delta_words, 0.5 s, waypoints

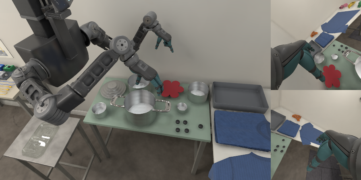R -1 554 564, 0 100 0, 88 0 -48, 96, tips 15 -12 123, 21 106 124, 4 106 125, -13 107 122. L 123 684 1040, 0 100 0, -88 0 48, 72, tips 15 12 123, 16 -105 124, 6 -44 74, -10 -40 66. Base. Camera 1171, -8 71 70, 99 11 0

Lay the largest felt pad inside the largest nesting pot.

R right 0 tipaway 0 L right 2 down 184 near 1 cw 7 close 17t500488502i500512502m500500500r500500500 B500500500
